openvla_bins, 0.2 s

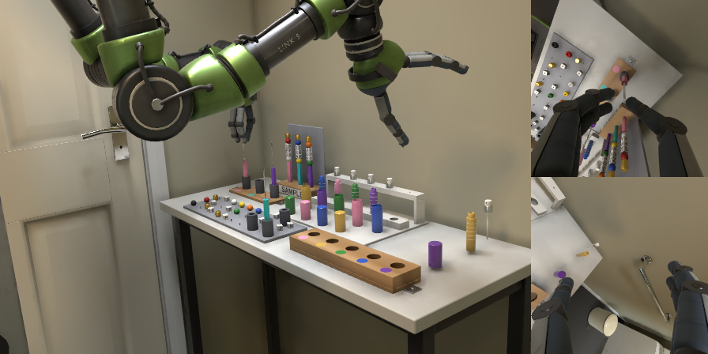R 273 -125 924, 81 45 38, 55 -80 -24, 126, tips 0 -75 146, 12 74 147, -12 74 147. L -61 -115 1560, 3 98 20, 43 -19 88, 17, tips 0 17 145, 12 -17 146, -12 -17 147. Base. Camera 416, -7 -97 -24

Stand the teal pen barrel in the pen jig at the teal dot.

128 128 128 128 128 128 255 128 128 128 128 128 128 128 128 128 133 132 93 129 128 127 34 128 128 128 128 128 128 128 128 128 128 128 128
